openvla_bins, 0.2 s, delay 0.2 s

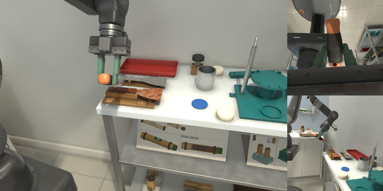R -103 -45 621, -8 100 5, 97 9 -22, 32. Base. Camera 492, -5 -82 -58

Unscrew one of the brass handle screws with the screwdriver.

128 137 141 127 128 128 0 128 128 128
